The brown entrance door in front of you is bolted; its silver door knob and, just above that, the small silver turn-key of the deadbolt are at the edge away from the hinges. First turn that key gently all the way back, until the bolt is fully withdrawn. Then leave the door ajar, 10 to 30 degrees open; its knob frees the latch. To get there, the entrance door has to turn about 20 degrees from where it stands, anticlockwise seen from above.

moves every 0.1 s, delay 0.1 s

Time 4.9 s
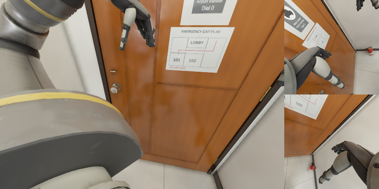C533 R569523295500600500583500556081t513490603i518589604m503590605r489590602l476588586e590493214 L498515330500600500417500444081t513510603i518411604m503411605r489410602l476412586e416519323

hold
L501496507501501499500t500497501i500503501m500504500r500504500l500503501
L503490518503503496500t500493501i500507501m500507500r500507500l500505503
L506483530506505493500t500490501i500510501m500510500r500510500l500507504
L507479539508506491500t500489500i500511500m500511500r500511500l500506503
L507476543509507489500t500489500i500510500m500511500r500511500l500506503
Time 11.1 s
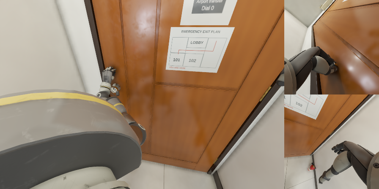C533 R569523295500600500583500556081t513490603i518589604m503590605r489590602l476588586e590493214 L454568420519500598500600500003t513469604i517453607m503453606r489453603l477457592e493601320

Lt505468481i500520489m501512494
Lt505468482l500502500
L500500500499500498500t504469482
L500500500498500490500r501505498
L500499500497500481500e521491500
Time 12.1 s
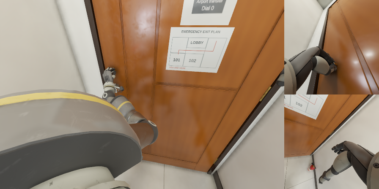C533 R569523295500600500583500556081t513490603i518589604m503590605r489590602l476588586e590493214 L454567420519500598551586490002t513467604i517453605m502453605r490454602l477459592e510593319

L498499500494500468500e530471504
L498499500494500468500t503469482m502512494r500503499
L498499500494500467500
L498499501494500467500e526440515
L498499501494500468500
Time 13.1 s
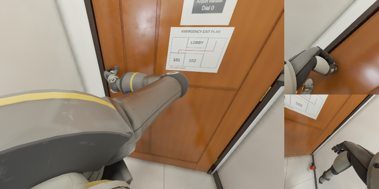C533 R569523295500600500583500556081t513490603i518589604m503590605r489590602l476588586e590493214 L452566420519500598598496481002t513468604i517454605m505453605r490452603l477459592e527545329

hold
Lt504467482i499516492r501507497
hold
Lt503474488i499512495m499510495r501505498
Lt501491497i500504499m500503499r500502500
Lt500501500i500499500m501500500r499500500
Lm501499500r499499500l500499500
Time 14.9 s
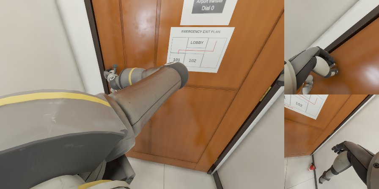C533 R569523295500600500583500556081t513490603i518589604m503590605r489590602l476588586e590493214 L452566420519500598597488481018t513476604i517446605m504445606r490445602l477444592e526539330

L497502481501500502500t500507500i500493500m500493500r500494500l500493500e505500496
L495504472502500508500t500510500i500490500m500490500r500491500l500490500e510518491
L494508468502500514500t500511500i500489500m500489500r500490500l500490500e512538488
L494513470503500517500t500511500i500489500m500489500r500489500l500489500e509549486
L495518473504500518500t500512500i500489500m500489500r500488500l500491500
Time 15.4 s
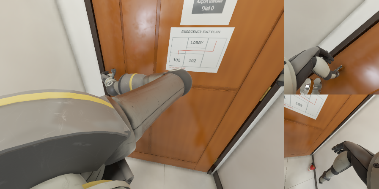C533 R569523295500600500583500556081t513490603i518589604m503590605r489590602l476588586e590493214 L450568410519500598598499481037t513485605i517436605m504436606r490436602l477434592e530546327

L495522477504500518500t500511500i500489500m500490500r500489500l500492498
L496526481503500517500t500508500i500493500l500494498
L497531486503500517500e490553479
L498535490504500517500e486549479
L498536493504500516500e484544482
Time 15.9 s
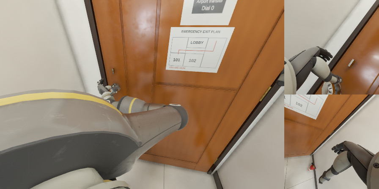C533 R569523295500600500583500556081t513490603i518589604m503590605r489590602l476588586e590493214 L448580398519501598593531481064t512499605i518422605m504423606r490422602l477422591e529576317

L499536496503500514500e483536485
L500532499502500512500e484526490
L500526501502500509500
L499518501502500506500
L500512501501499504500
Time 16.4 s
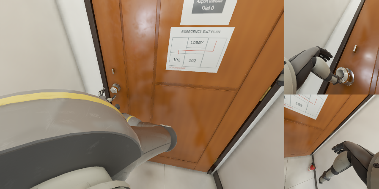C533 R569523295500600500583500556081t513490603i518589604m503590605r489590602l476588586e590493214 L447598397519500598583554484065t512500605i518422605m504422606r490422602l477421590e520593310

L501506501
L500503500500500501500
hold
L500500500
hold
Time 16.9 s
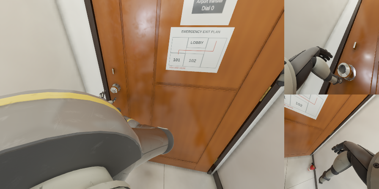C533 R569523295500600500583500556081t513490603i518589604m503590605r489590602l476588586e590493214 L447601397519500598580558485065t512500605i518422605m504422606r490422602l477421590e518595310

hold
hold
L502500511
L505500523
L506500531
L507500534t500499500i500501500m500501500r500501500l500502501
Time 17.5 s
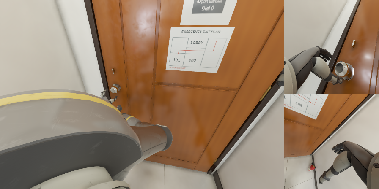C533 R569523295500600500583500556081t513490603i518589604m503590605r489590602l476588586e590493214 L449601403519500598580557485065t512500605i518422605m504422606r490422602l477421590e517594312

L506499532t500495500i500505500m500505500r500505500l500504502
L505498528
L503499522t500496500i500505500m500505500r500505500l500504501
L502499516t500496500i500505500m500505500r500505500l500505500
L501499510t500496500i500505500m500505500r500505500l500505500
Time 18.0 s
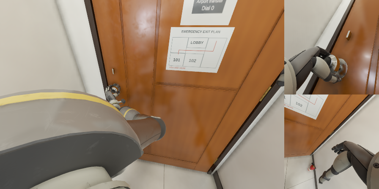C533 R569523295500600500583500556081t513490603i518589604m503590605r489590602l476588586e590493214 L451601418519500598580558485055t513495605i517428605m504428606r490427602l477426592e512590320

L501500506t500496500i500505500m500505500r500505500l500504500
L500500503t500496500i500505500m500506500r500505500l500505500
Lt500496500i500505500m500506500r500505500l500505500
Lt500501500i500505500m500506500r500505500l500505500
Lt500501500i500505500m500506500r500505500l500505500
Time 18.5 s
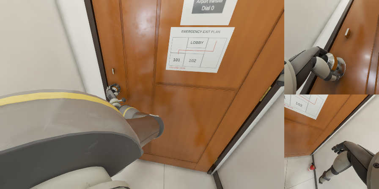C533 R569523295500600500583500556081t513490603i518589604m503590605r489590602l476588586e590493214 L452601420519500598580558485041t513490605i517436605m504437606r490436602l477435592e511589322

Li500505500m500506500r500505500l500505500
Li500505500m500506500r500505500l500505500
Li500505500m500506500r500505500l499505500
Li500505500m500506500r500505500l499505500
Li500501500m500506500r500505500l500505500
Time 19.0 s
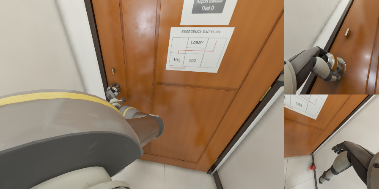C533 R569523295500600500583500556081t513490603i518589604m503590605r489590602l476588586e590493214 L452601420519500598580557485035t513492605i517443606m504446606r490443602l477442592e511589322

Li500499500m500506500r500505500l500505500
Lm500506500r500505500l500505500
Lm500506500r500505500l500505500
Lm500506499r500505500l500505500
Lt500489499i500505499m500502498r500504500
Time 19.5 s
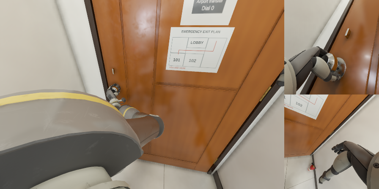C533 R569523295500600500583500556081t513490603i518589604m503590605r489590602l476588586e590493214 L452601420519500598580558485032t513492605i517442606m504453607r490450602l477449592e511589322

Lt501475496i500512497m500505497
Lt502471494i500514496m500507496
Lt502477495m500508495
Lt501481496i499512496m501508495
Lt502479495i499513496m501508496
Lt501480496i499512497m501507497
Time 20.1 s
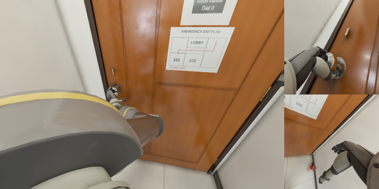C533 R569523295500600500583500556081t513490603i518589604m503590605r489590602l476588586e590493214 L452601420518500598581557485019t513482603i518446604m503455604r490453602l477452592e511589322

Lt501482496i499511497m501506497
hold
Lt501481496
hold
hold
L500498499
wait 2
L500498499501501505500t502479495m500507496
L500497499502501510500t502476493i499513496m500508495e493504502
L500497500503501514500t502473492i499515496m501509495
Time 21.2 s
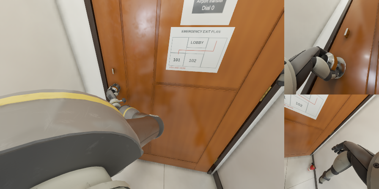C533 R569523295500600500583500556081t513490603i518589604m503590605r489590602l476588586e590493214 L452601420518500598577563486018t514482603i517447604m503456604r490453602l477452592e510590322

L500497500503501517500t501472491i500515495
L500497499503501518500t500473491i500516495
L500496499503501518500t498473492
L501496499503501518500
L501496499503501519500
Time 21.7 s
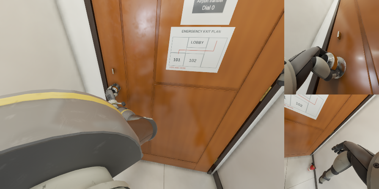C533 R569523295500600500583500556081t513490603i518589604m503590605r489590602l476588586e590493214 L451601420518500598554583490018t516482603i517447603m505456605r490453602l477452592e503594322

L501496499503501519500t497472491i500514495
L501496499503501519500
L502497499503501519500
L502497499503501518500t496472491i501514496
L502497499502501516500
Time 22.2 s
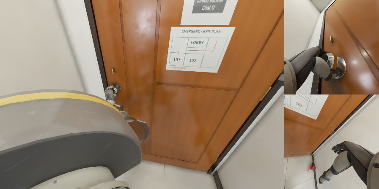C533 R569523295500600500583500556081t513490603i518589604m503590605r489590602l476588586e590493214 L451600420518499598528596496017t516482603i516448603m505456604r490453602l477452592e496598321

L502497498502501514500
L502497495501501511500t495472491i499513496
L501497492500500508500
L501497489500500506500
L501497489500500505500
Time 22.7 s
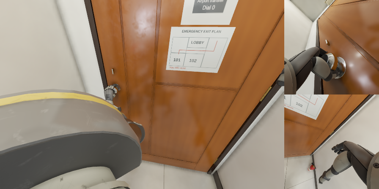C533 R569523295500600500583500556081t513490603i518589604m503590605r489590602l476588586e590493213 L451600418517499598510599499018t516482603i517448603m505456604r490453602l477452592e492600321

L501498492t494472491
hold
hold
hold
L501498488498499499500
L499498476498497495500t493472491
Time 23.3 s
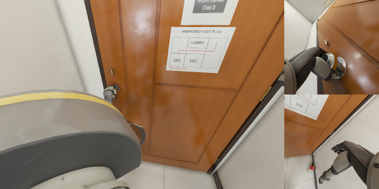C533 R569523295500600500583500556081t513490603i518589604m503590605r489590602l476588586e590493213 L451600416517499599508600500017t515482603i517448603m505457604r490453602l477452592e494601318

L498498461498496492500e531503481
L498498453497496490500e535502477
L498498450497496490500e535501475
L499498451498495489500
L500498453499495489500
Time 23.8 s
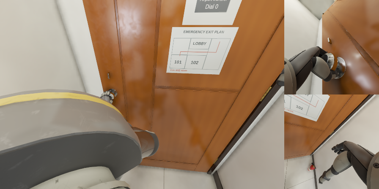C533 R569523295500600500583500556081t513490603i518589604m503590605r489590602l476588586e590493214 L449600395508499600526597499018t514482603i517448603m505456604r490453602l477452592e511602308

L501498453499495489500
L502498452498496489500e532483488
L503498452499496489500e531472503
L504498452499495489500e528466511
L504496453499496489500e522465514
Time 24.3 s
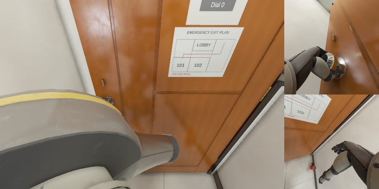C533 R569523295500600500583500556081t513490603i518589604m503590605r489590602l476588586e590493214 L448600373498499600545590502017t513482603i517448603m505456604r490453602l477452592e524595303

L506496453500496488500e517466515
L507497454501496489500e518479498
L507497459500497491500t504470491i500513496m499507496e520496474
L506498466500498492500t503477494i500510497m499505497e519505462
L505498476500499494500t501492499i500503499m500502499e514505467
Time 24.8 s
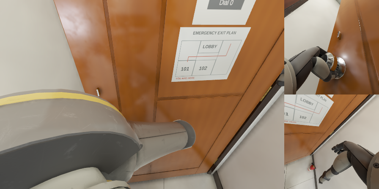C533 R569523295500600500583500556081t513490603i518589604m503590605r489590602l476588586e590493214 L450600348487499599563577509017t512482603i517448603m504457604r490453602l477452592e536583300

L503498486t498500500i499500500m501499501e509503477
L502498494499500499500t498500500i500499500r500499500l500499500e505501487
Lt497499500m501499500r500498500l500498500
Li500499500m501499499
Lt498499499i500497500m501498499r500496500l500496500
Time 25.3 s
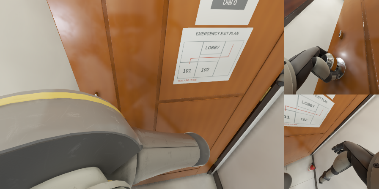C533 R569523295500600500583500556081t513490603i518589604m503590605r489590602l476588586e590493214 L451600343485499599566574510024t513487603i517447603m504454605r490453602l477451592e539583294

Lt499503500i500491501m501492499r500492500l500492500
Lt499499501i500494501m500492499r500494500l500494500
Lt499502501i500494501m500488499r500492500l500492500
Lt500504502i500493501m499486501r500488500l500489500
Lt501509501i500489501m499486501r500489500l500487500
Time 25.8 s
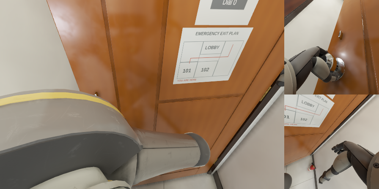C533 R569523295500600500583500556081t513490603i518589604m503590605r489590602l476588586e590493214 L451600343486500599566574510037t511490604i517439605m505442604r490443602l477441592e538583294

Lt501512500i500488500m499487501r500486500l500485500
Lt501515499i500488500m499489500r500487500l500487498
Lt501510499i500491500m500491500r500488500l500491498
Lt500502500i500496500
Lt500496501
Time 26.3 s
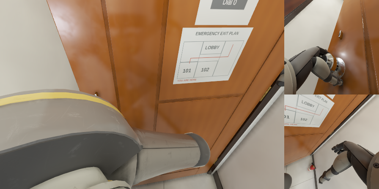C533 R569523295500600500583500556081t513490603i518589604m503590605r489590602l476588586e590493214 L451600343486500599566574509071t513506604i517422605m504423605r490423603l477421590e538584294

L497504494t500495501m500499500e498507493
L494511487t500496500e496516484
L489517479t500497500e492524475
L484519474t500498500e488528470
L481520471e485529468
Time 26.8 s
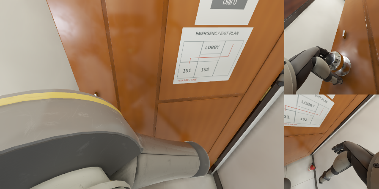C533 R569523295500600500583500556081t513490603i518589604m503590605r489590602l476588586e590493214 L448605337486500599566574509066t513500604i517422605m504422605r490421602l477421590e535592284

L480521470e483527468
L486515478e487517478
L494506491e494506491
L499501499
hold
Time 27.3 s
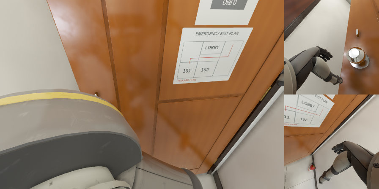C533 R569523295500600500583500556081t513490603i518589604m503590605r489590602l476588586e590493214 L441612327486500599566574509065t513500605i517422605m504422605r490421602l477421590e530600275

hold
hold
hold
L501501501
hold
hold
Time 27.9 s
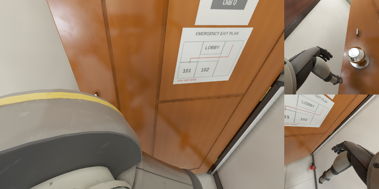C533 R569523295500600500583500556081t513490603i518589604m503590605r489590602l476588586e590493214 L441613327486500599566574509065t513500605i517422605m504422605r490421602l477421590e530600275

hold
hold
hold
hold
hold
